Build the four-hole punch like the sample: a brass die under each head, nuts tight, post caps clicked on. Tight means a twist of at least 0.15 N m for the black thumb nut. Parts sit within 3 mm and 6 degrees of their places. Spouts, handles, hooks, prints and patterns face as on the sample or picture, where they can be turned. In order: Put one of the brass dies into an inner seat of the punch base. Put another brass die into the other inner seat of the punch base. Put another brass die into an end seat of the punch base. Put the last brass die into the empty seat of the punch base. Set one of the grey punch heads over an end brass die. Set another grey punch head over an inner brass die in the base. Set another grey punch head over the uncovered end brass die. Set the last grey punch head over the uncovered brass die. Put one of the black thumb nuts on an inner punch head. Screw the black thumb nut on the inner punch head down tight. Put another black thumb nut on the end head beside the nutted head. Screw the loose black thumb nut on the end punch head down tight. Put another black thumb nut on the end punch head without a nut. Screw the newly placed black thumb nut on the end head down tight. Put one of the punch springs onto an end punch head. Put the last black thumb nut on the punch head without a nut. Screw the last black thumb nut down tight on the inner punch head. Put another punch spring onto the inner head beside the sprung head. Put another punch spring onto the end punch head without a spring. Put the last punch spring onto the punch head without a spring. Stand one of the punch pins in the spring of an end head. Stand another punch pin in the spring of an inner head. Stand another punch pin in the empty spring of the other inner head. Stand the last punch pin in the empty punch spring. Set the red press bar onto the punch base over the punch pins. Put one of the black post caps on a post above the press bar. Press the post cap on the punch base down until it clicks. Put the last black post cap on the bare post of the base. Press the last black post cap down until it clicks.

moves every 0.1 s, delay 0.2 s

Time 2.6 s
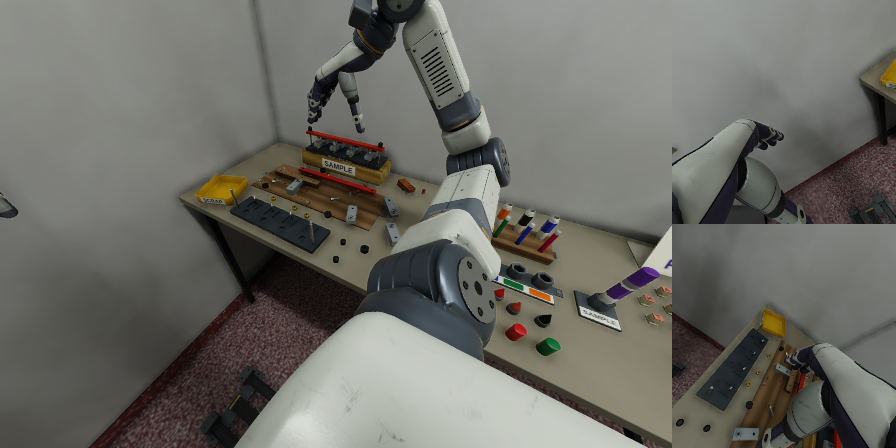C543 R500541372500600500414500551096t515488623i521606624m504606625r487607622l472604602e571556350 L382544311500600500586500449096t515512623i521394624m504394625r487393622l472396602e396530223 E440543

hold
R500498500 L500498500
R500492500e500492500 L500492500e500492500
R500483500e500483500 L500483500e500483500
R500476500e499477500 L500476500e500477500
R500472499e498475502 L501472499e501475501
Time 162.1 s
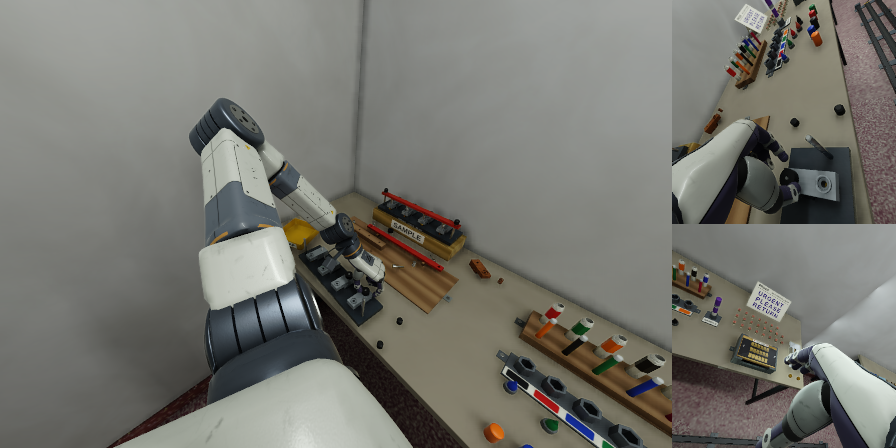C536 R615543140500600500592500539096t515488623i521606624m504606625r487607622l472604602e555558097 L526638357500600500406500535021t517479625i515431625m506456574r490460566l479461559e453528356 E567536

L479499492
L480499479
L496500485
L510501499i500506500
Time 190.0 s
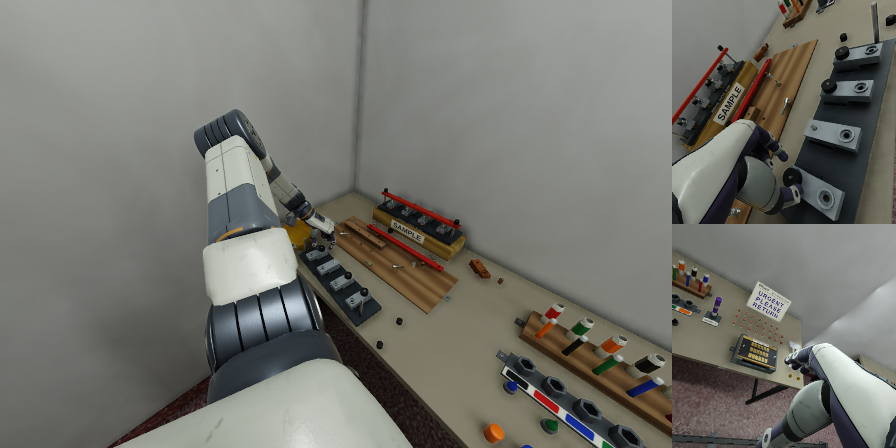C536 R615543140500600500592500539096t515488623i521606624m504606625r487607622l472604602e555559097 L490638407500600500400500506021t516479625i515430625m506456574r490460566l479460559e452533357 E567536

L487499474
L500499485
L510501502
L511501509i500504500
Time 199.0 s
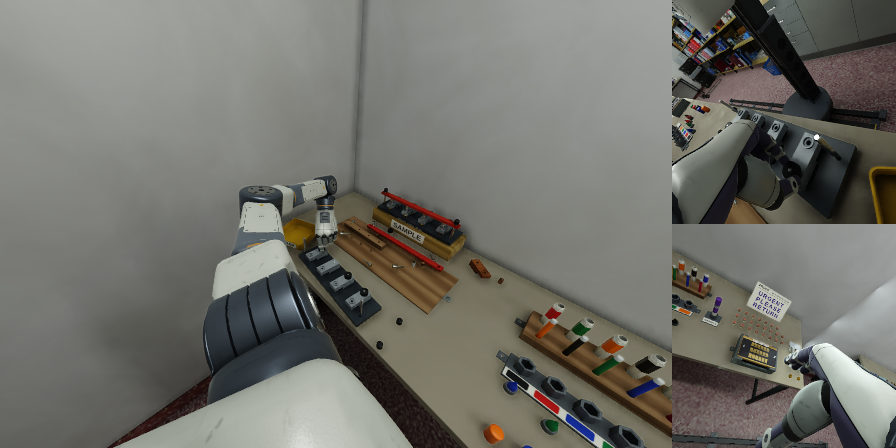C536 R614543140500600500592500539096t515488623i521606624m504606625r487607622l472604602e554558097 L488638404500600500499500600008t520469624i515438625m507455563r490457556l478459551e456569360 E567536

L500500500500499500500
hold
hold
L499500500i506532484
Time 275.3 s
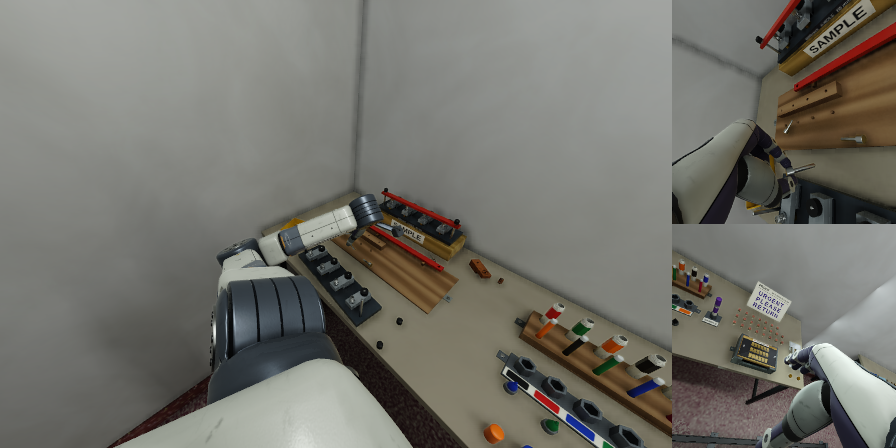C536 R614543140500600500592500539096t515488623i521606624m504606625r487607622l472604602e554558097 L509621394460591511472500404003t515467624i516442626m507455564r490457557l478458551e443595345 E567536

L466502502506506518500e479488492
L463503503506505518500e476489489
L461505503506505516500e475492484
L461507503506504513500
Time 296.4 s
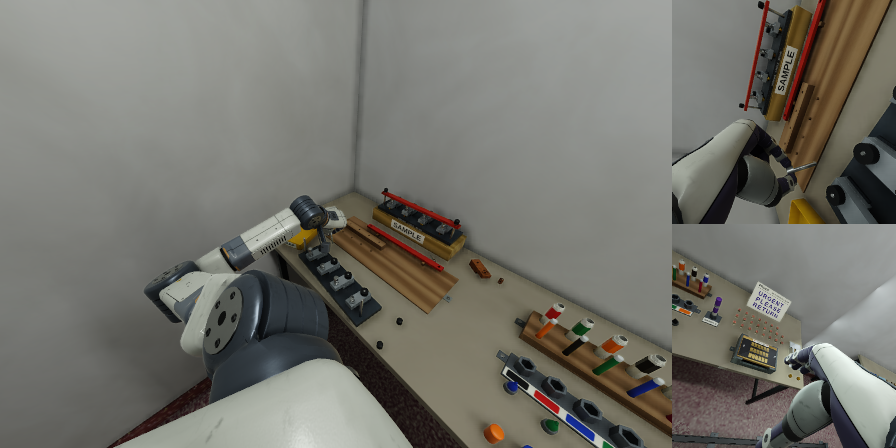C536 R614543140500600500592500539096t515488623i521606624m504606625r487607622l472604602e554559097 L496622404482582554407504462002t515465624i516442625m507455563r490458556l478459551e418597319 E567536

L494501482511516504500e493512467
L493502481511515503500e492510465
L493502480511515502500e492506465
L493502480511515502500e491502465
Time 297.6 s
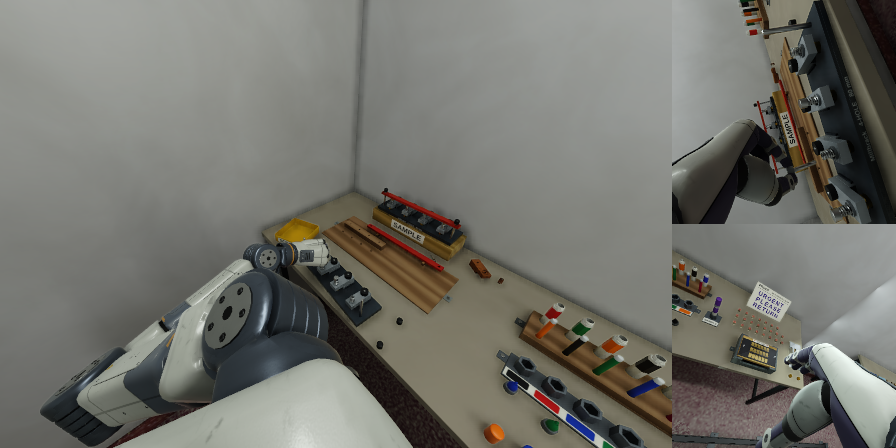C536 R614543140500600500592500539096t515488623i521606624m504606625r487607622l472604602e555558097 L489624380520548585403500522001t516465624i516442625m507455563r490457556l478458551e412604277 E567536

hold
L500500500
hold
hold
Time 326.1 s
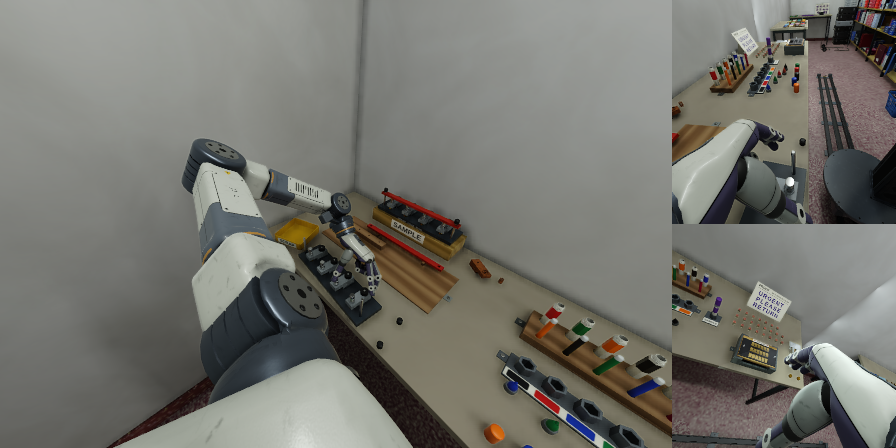C536 R614543140500600500592500539096t515488623i521606624m504606625r487607622l472604602e555558097 L512624349479584450409502541096t515511623i523395625m506399626r490460566l478461560e441543354 E567536

L500498500t500498501i500501501m500500499
L501492501t500483501i500512501m500512500
L504486505500499499500t500484501i500513501
L514484517502495499500t500488500i500512500m500512500
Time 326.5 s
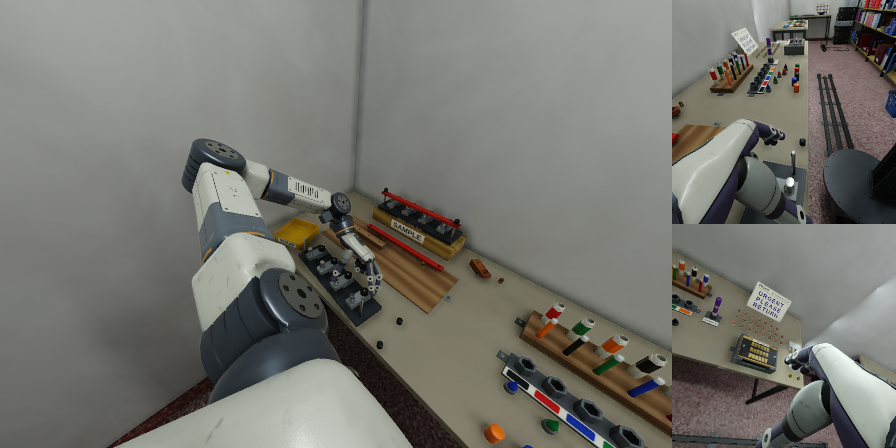C536 R614543140500600500592500539096t515488623i521606624m504606625r487607622l472604602e555558097 L513623349479584450409502541096t515509624i524399625m506398625r490460566l478461560e440543353 E567536

L524486531504491499500i500510500m500512500
L530491538506488499500t500498499i500511500m500512500
L530495538507485499500t500498498i500511500m500512500
L528497536508484499500t500491500i500511500m500512500
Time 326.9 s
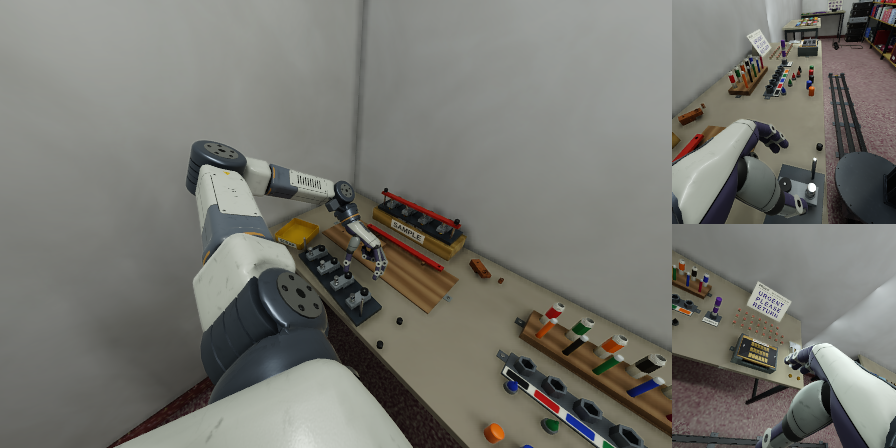C536 R614543140500600500592500539096t515488623i521606624m504606625r487607622l472604602e555558097 L521617360486587452405502531066t515495625i524415626m506414625r490460566l478461560e442545355 E567536

L526498534509483499500t500490500i500510500m500511500
L525499532509483499500t500490500i500506500m500505500
L525500530509483500500t500490500i500504500m500504500
L525501530509483501500t500500499i500503500
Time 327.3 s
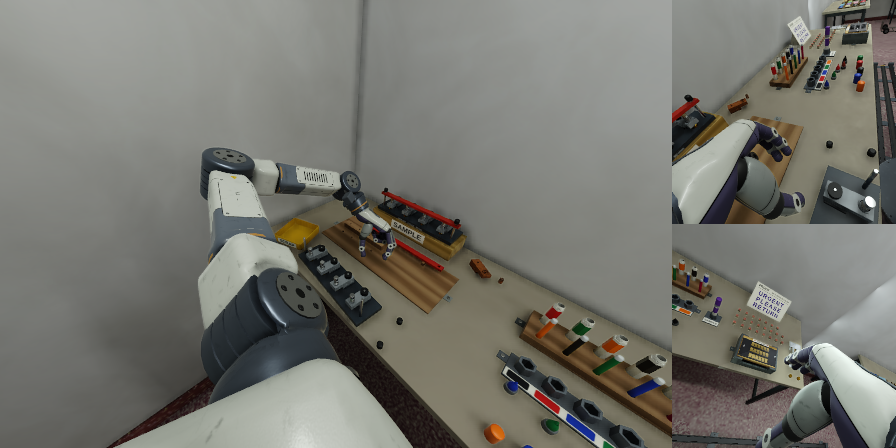C536 R614543140500600500592500539096t515488623i521606624m504606625r487607622l472604602e555558097 L533616375497592461400500508043t515485625i524428626m506427625r490460566l478461560e445548357 E567536

L524502529509483501500t500495499i500505499m500505499r500500499l501499499
L523503528509483502500t500498500i500501500m500501500r500500501l501500500
L523504528509483502500t500491499i500503499m500503499r500500499l501500499
L524505529508483503500t500497500i500497500m500498500r500500501l500500501
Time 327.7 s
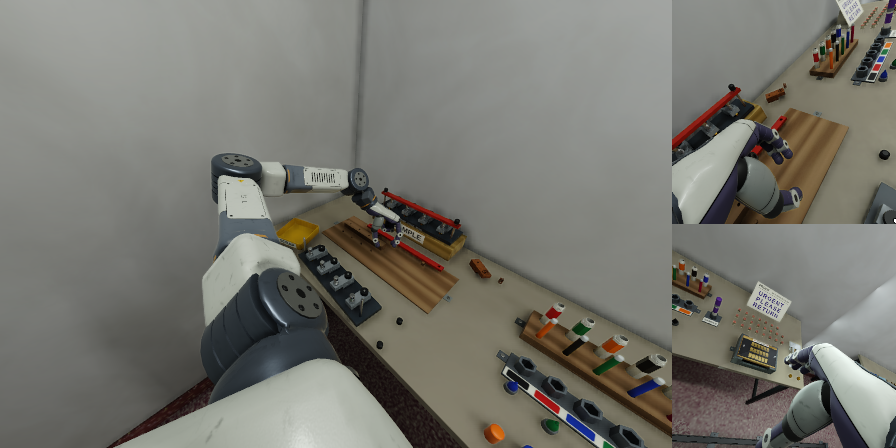C536 R614543140500600500592500539096t515488623i521606624m504606625r487607622l472604602e555558097 L543617387504596472401499483034t515480624i524432625m506431625r490460565l479461559e449552359 E567536

L525506529508483503500
L527508531508483504500
L527511532508483504500
L528517532508484505500
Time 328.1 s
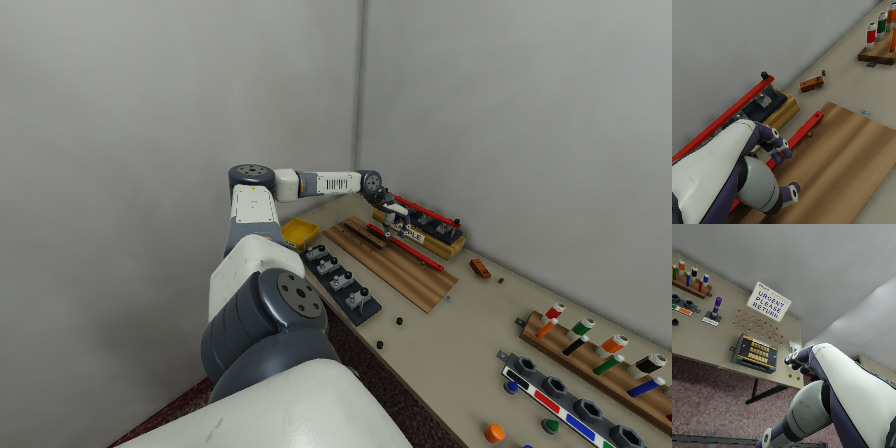C536 R614543140500600500592500539096t515488623i521606624m504606625r487607622l472604602e555558097 L554620400505599484408498460033t515477624i524429625m506429625r490460566l479461560e457560362 E567536

L526523531507485505500
L521529525505487504500
L515533517504490504500e528516501
L508528508503494503500
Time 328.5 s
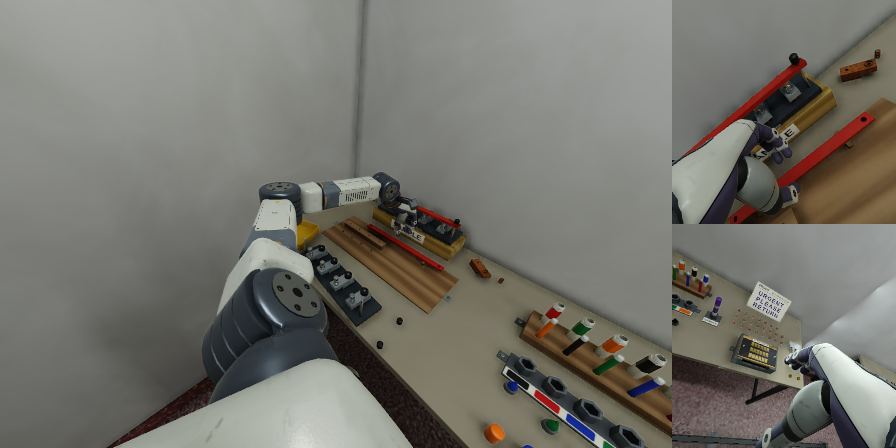C536 R614543140500600500592500539096t515488623i521606624m504606625r487607622l472604602e554558097 L564628413501600493419497441033t515477624i524429625m506429625r490460566l479461560e471571363 E567536

L503518503
L499509501501499501500
hold
hold
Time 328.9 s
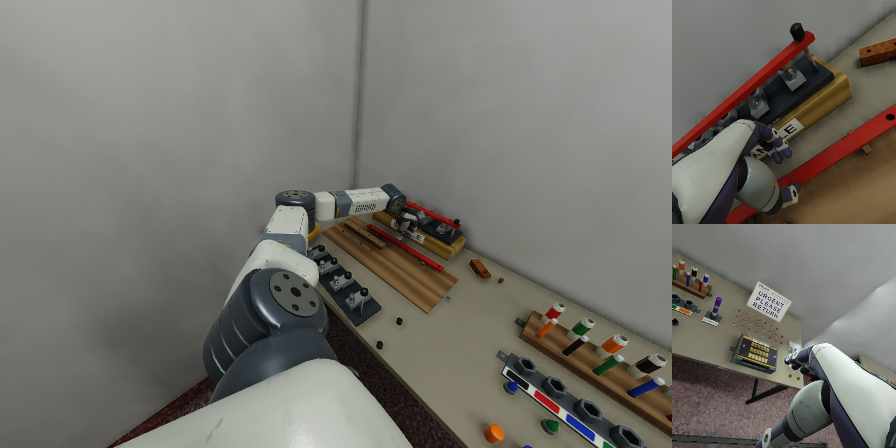C536 R614543140500600500592500539096t515488623i521606624m504606625r487607622l472604602e554558097 L566637415499600496423496436033t515477624i524429625m506429625r490460566l479461560e476574363 E567536

hold
L499506500
L499513500
L499516500500499500500
L500515500t500496500i500504500m500504500
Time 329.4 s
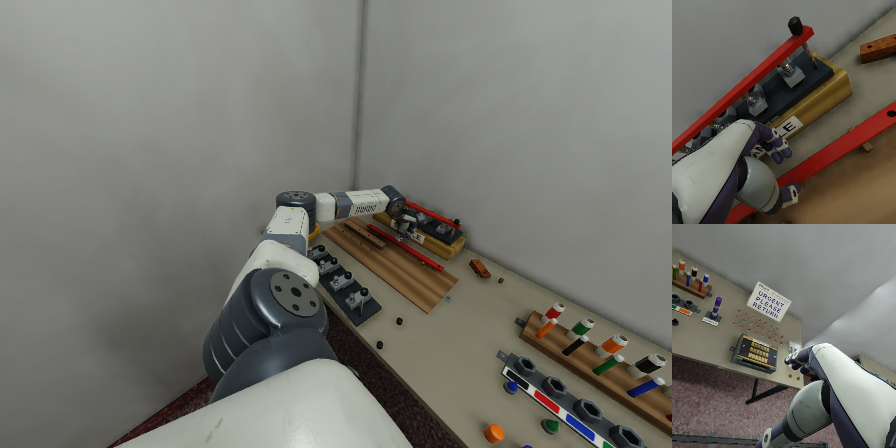C536 R614543140500600500592500539096t515488623i521606624m504606625r487607622l472604602e554558097 L566639415498600496423496436033t515477624i524429625m506429625r490460566l479461560e477575363 E567536

L500512500
L500509500t500496500i500504500m500504500
Lt500497500i500504500m500504500
Lt500497500i500504500m500504500
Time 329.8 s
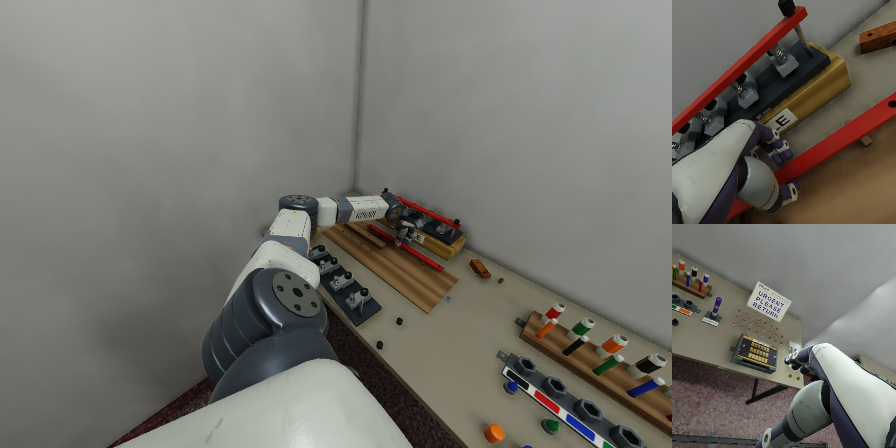C536 R614543140500600500592500539096t515488623i521606624m504606625r487607622l472604602e554558097 L566645415498600496424496436025t515473624i524433625m506433625r490460566l479461560e477577363 E567536

L500500500t500497500i500504500m500504500
Lt500497500i500504500m500504500
Li500501500m500501500
Lt501489497i499504498m500504498r500500497l500500498
Lt502482494i498508497m500507496l501500497
L500496500t502480493i498509497m500509496r500500497
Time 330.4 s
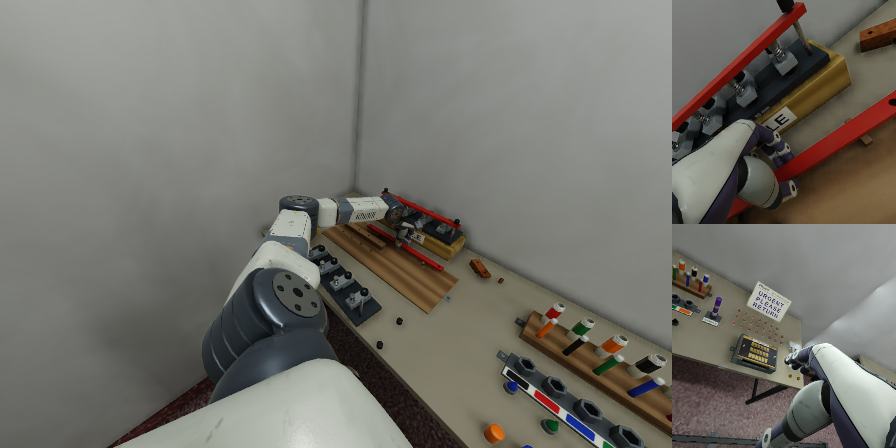C536 R614543140500600500592500539096t515488623i521606624m504606625r487607622l472604602e554558097 L566645415498600496424496436020t515471624i524436626m506437625r490460566l478461560e477577363 E567536

L500488500t502480493i499510497m500510496r500500497l501499497
L497474498t501481494r500500497
L490461494501501499500i499511497r500500497l500500498
L480456488r500500497l500500498
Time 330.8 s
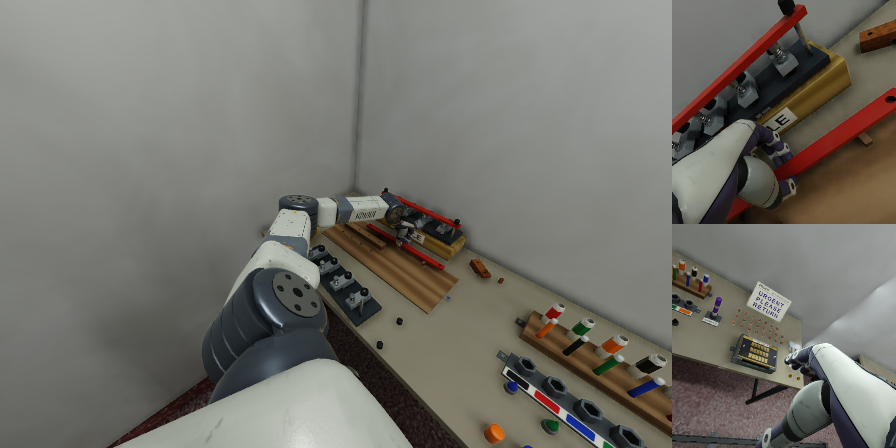C536 R614543140500600500592500539096t515488623i521606624m504606625r487607622l472604602e554558096 L566642415498600496423496436017t516468624i523437625m506437625r490460562l479460556e476575363 E567536

L468461481
L459471475500501500500r500499497l500499498
L454479473500502500500
L452486471500502500500
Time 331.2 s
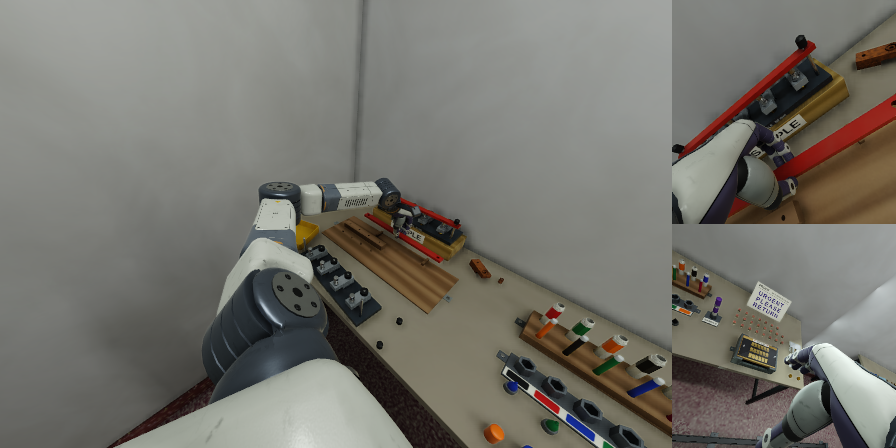C536 R614543140500600500592500539096t515488623i521606624m504606625r487607622l472604602e554558097 L556626410499600498423498436017t515469624i524437625m507437625r490460559l479460554e460563362 E567536

L451490470500502500500t502481493r500499498l500499498
L452493470e461456476
L451496470500501500500
L451497470500502500500r500498499
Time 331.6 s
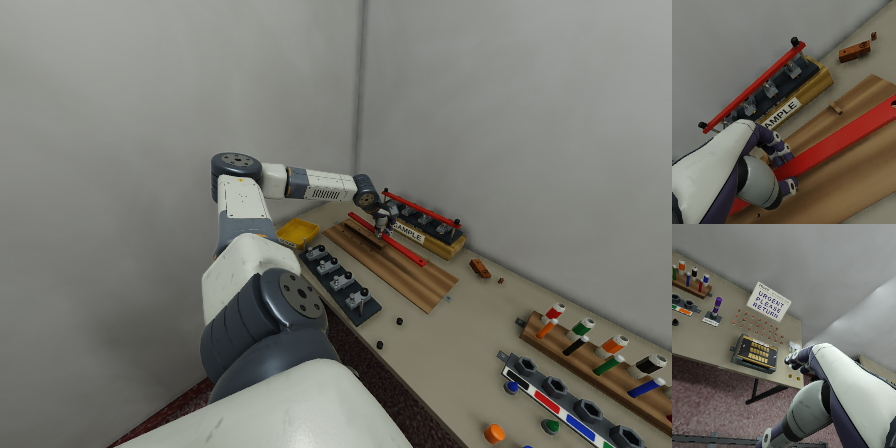C536 R614543140500600500592500539096t515488623i521606624m504606625r487607622l472604602e554558096 L537621398499600499421499439017t515469624i524437625m507437625r490459557l478459552e442543354 E567536

L451499471500502500500
L451500470
L452501470500501500500
L455503472
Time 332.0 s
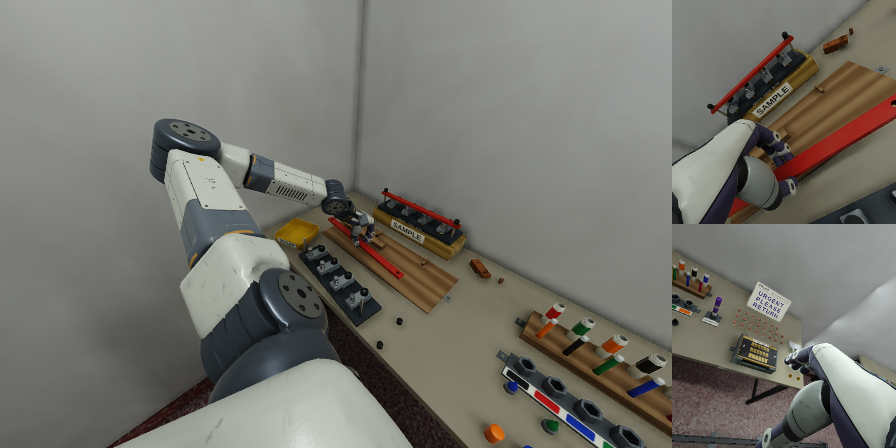C536 R614543140500600500592500539096t515488623i521606624m504606625r487607622l472604602e554558096 L516620386500600500420500440017t515469624i524437625m507437625r490457555l478458551e430528342 E567536

L460505475500501500500
L469507481500501500500
L481508488
L492507495
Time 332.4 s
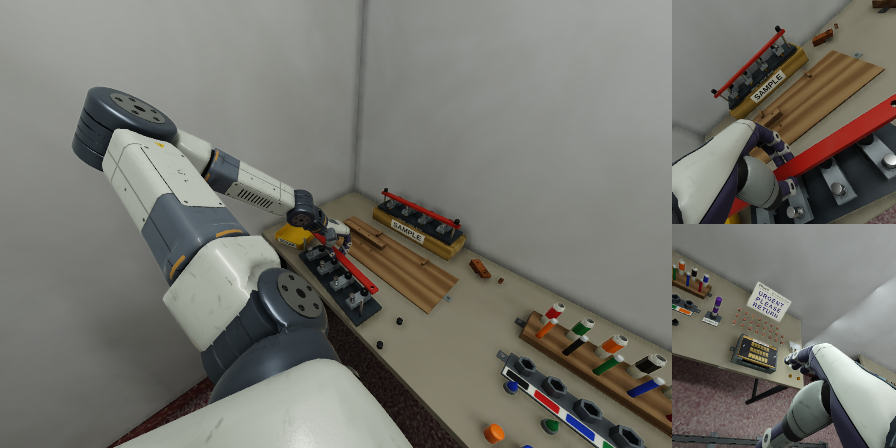C536 R614543140500600500592500539096t515488623i521606624m504606625r487607622l472604602e554558097 L498621375500600500419500441017t515469624i524437625m507437625r490457555l478458551e423520330 E567536

L497504498
hold
hold
hold
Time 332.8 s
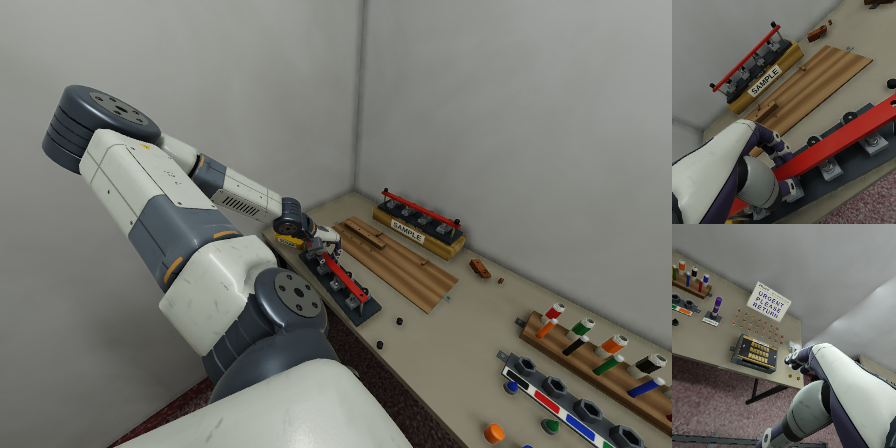C536 R614543140500600500592500539096t515488623i521606624m504606625r487607622l472604602e554558096 L495624372500600500419500441017t515469624i524437625m507437625r490457555l478458551e422520328 E567536

L501500499
L501501498499500500500t503481494m499510496
L501502496498500501500
L501504497
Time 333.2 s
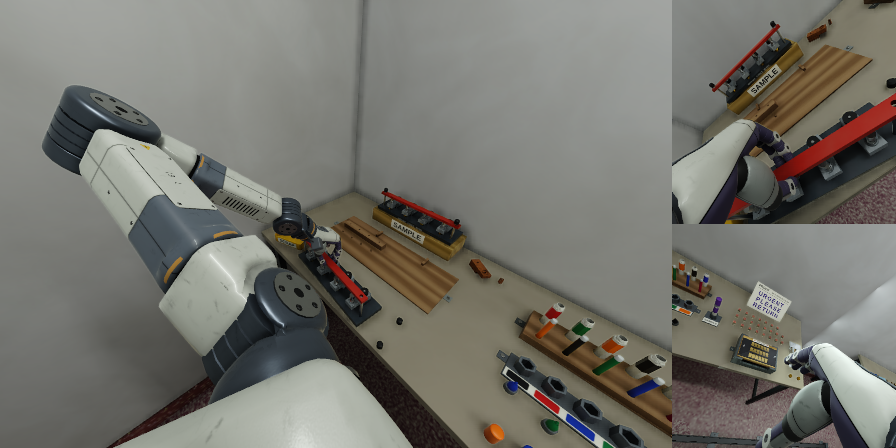C536 R614543140500600500592500539096t515488623i521606624m504606625r487607622l472604602e554558097 L495624372500600499419500441017t515469624i524437625m507437625r490457555l478458551e422521329 E567536

L501505498499500500500
L500505500
L500505500
L500507500
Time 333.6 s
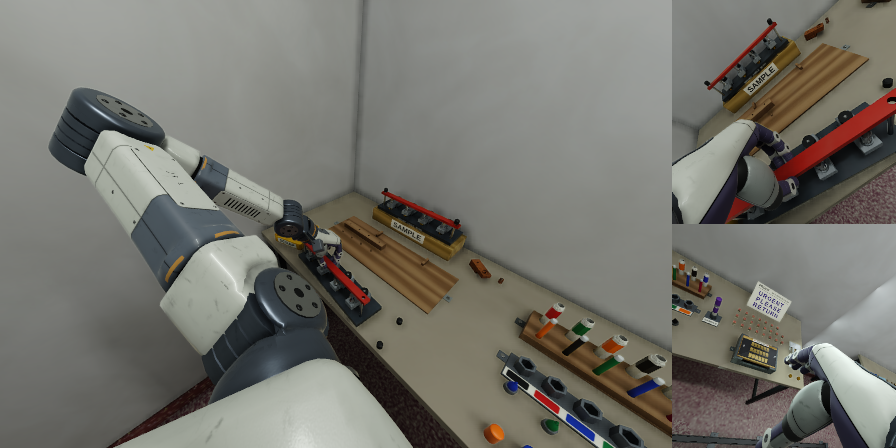C536 R614543140500600500592500539096t515488623i521606624m504606625r487607622l472604602e554558097 L495626371500600498419499441017t516469624i524437625m506438625r490457555l478458551e422522330 E567536

L500499500
hold
L500500501
hold
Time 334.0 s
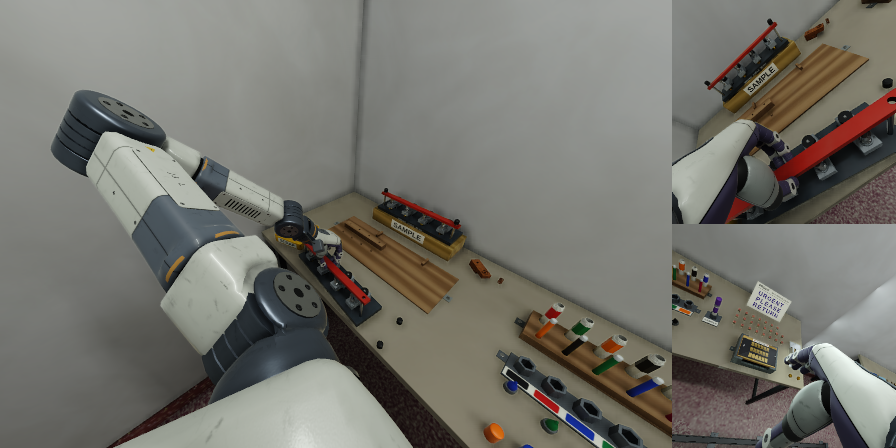C536 R614543140500600500592500539096t515488623i521606624m504606625r487607622l472604602e554558097 L495626371500600498419498441017t516469624i524437625m506438625r490457555l478458551e422521330 E567536

hold
hold
L500501500
R500500500 L500503500
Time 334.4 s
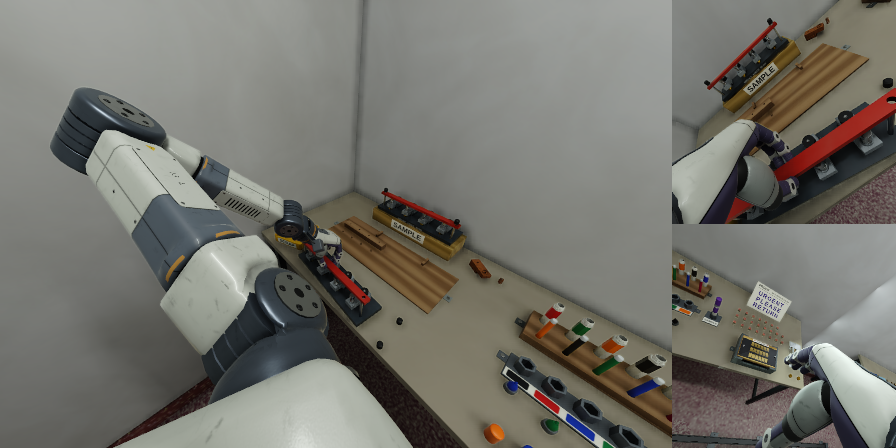C536 R614543140500600500592500539096t515488623i521606624m504606625r487607622l472604602e555558097 L495626371500600498419498441017t516469624i524437625m506438625r490457555l478458551e422521330 E567536

L499505499
L500500500
hold
hold
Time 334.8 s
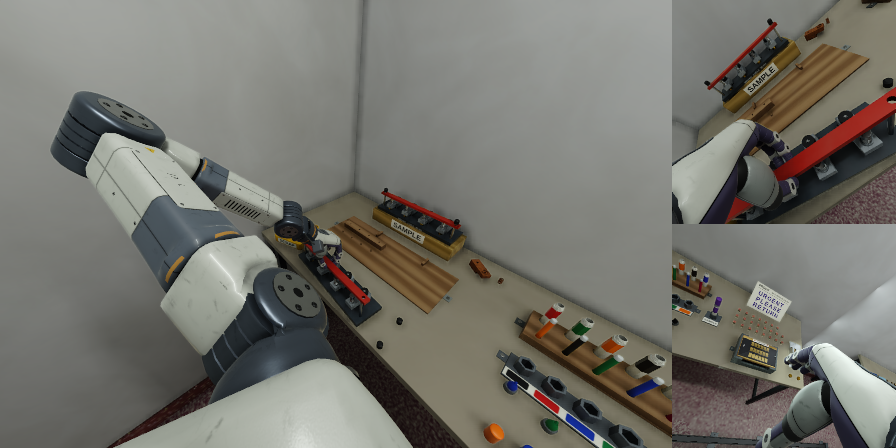C536 R614543140500600500592500539096t515488623i521606624m504606625r487607622l472604602e554559097 L495626372500600498419499441017t516469624i524437625m506438625r490457555l478458551e422522330 E567536

L500500500
hold
hold
L499498500
L499496500
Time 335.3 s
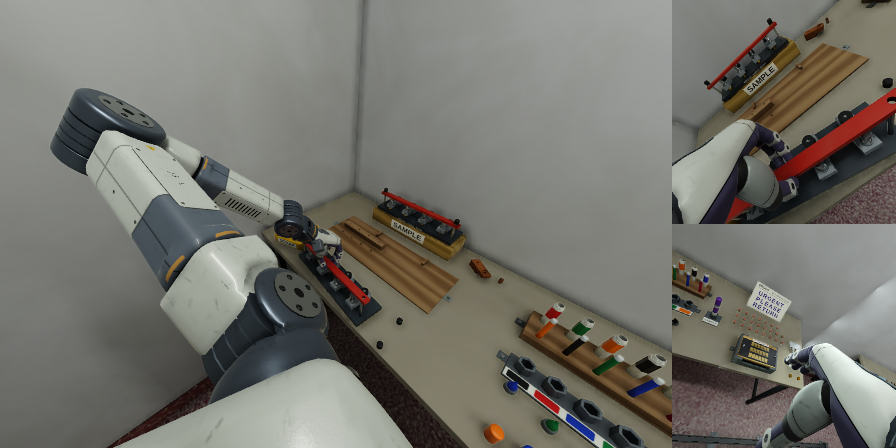C536 R614543140500600500592500539096t515488623i521606624m504606625r487607622l472604602e554558097 L495626371500600498419498441017t516469624i524438625m506438625r490457555l478458551e422521330 E567536

L500495500
L501495500t501480494m500509497
hold
hold
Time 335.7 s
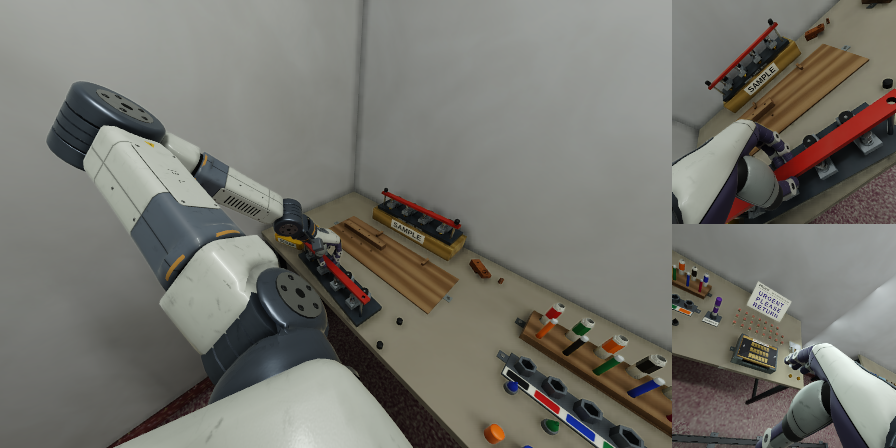C536 R614543140500600500592500539096t515488623i521606624m504606625r487607622l472604602e554558096 L495624371500600498419498441017t516469624i524437625m506438625r490457555l478458551e423519330 E567536

hold
hold
L499501501502500501500
L499502503503500502500
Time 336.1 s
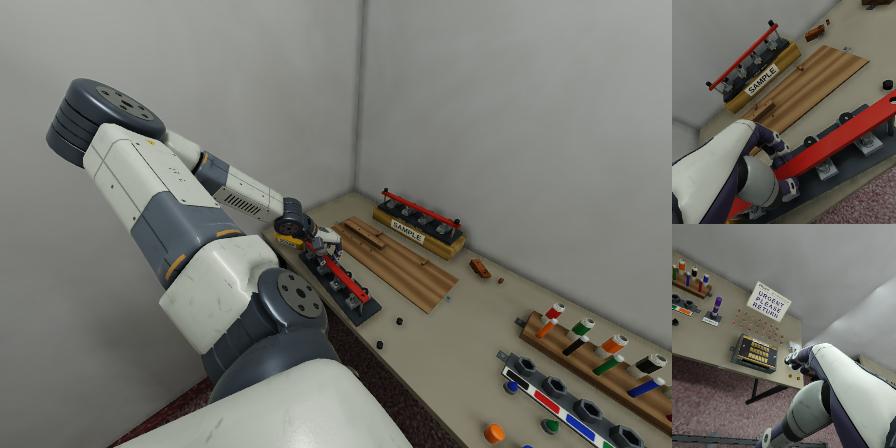C536 R614543140500600500592500539096t515488623i521606624m504606625r487607622l472604602e554558096 L495624371500600498419498441017t515469624i524437625m507437625r490457555l478458551e423519329 E567536

L500503503503501502500
L500504502
L500505501
L500505500
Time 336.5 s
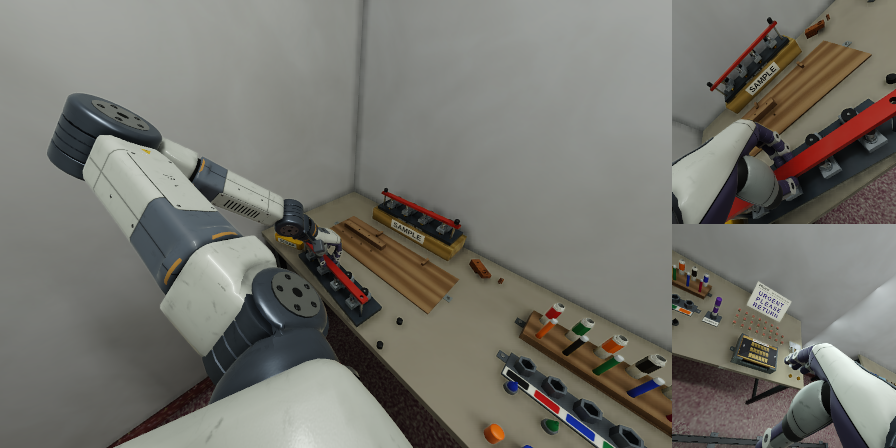C536 R614543140500600500592500539096t515488623i521606624m504606625r487607622l472604602e555558097 L495625372497600501419498442017t515469624i524437625m507437625r490457555l478458551e421523329 E567536

L500499500
hold
hold
L500500500
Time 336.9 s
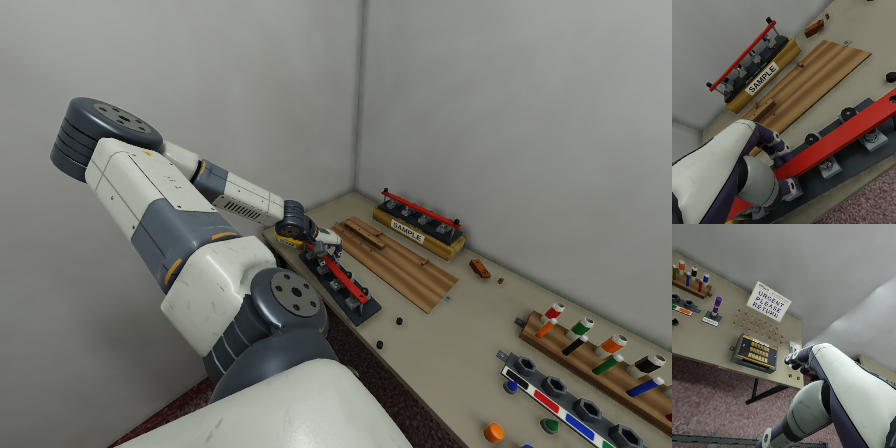C536 R614543140500600500592500539096t515488623i521606624m504606625r487607622l472604602e554559097 L495625373497600501419498442017t515469624i524437625m507437625r490457555l478458551e421523330 E567536

hold
Lt502481493i499509497m499510495
hold
L500497500
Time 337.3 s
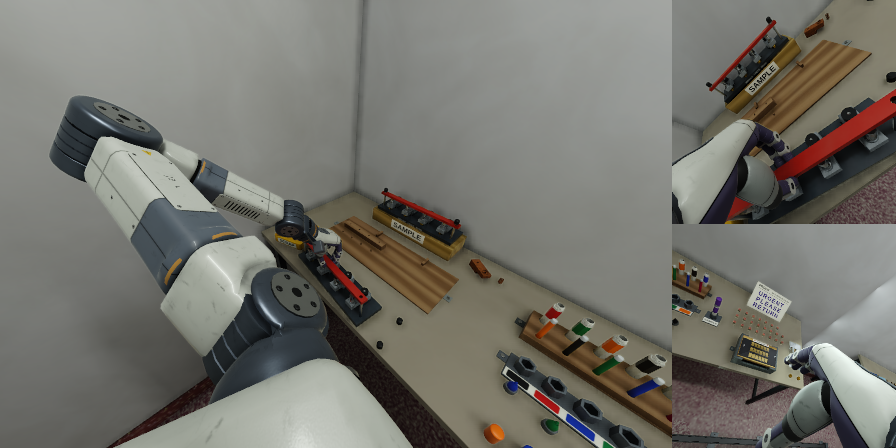C536 R614543140500600500592500539096t515488623i521606624m504606625r487607622l472604602e554558097 L495626373497600501419498442017t515469624i524437625m507437625r490457555l478458551e421523330 E567536

L500495500
L500494500
L500495500
hold
hold
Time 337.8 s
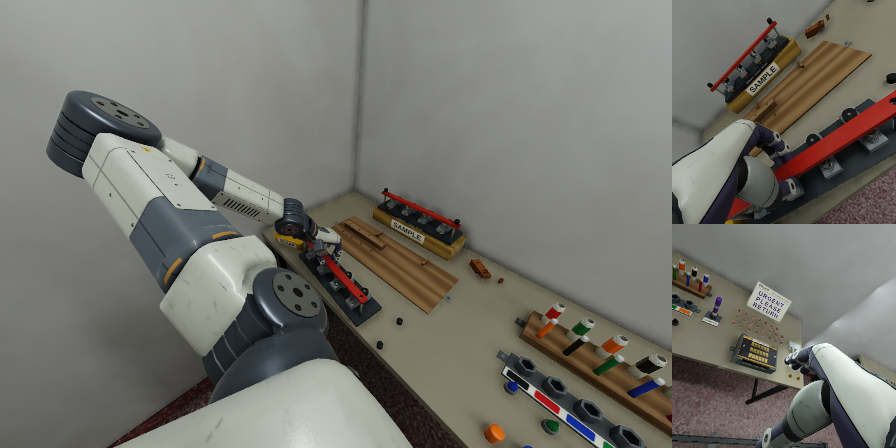C536 R614543140500600500592500539096t515488623i521606624m504606625r487607622l472604602e554558097 L495624373497600501419498442017t515469624i524437625m506437625r490457555l478458551e422521329 E567536

hold
L500500499500500499500
L501502499499500497500
L501503499499500497500
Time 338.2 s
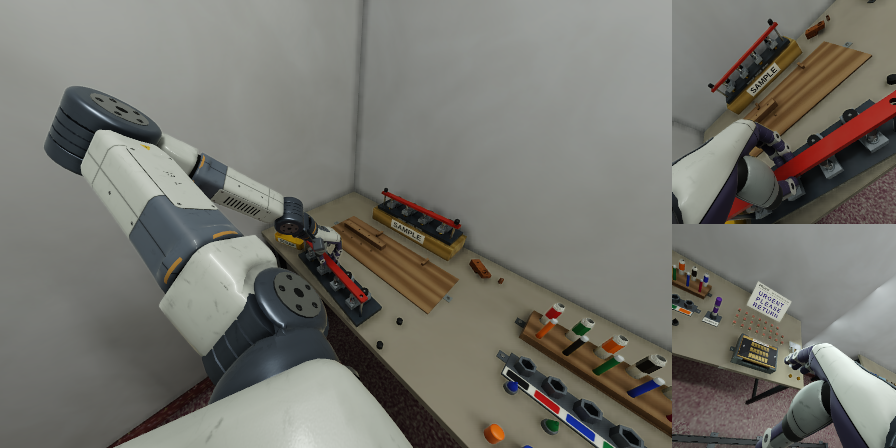C536 R614543140500600500592500539096t515488623i521606624m504606625r487607622l472604602e554558096 L495624373498600501419499442017t515469624i524437625m506437625r490457555l478458551e421521329 E567536

L500505500
L501505500
L500506499
L500505499
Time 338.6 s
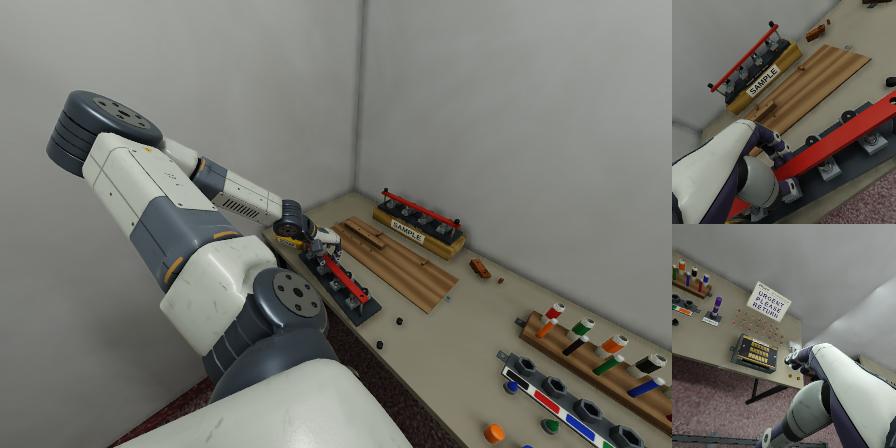C536 R614543140500600500592500539096t515488623i521606624m504606625r487607622l472604602e554558096 L495626372500600500419500442017t515469624i524437625m506437625r490457555l478458551e421523329 E567536

L499506500
L500505500
L500506500
L500506500
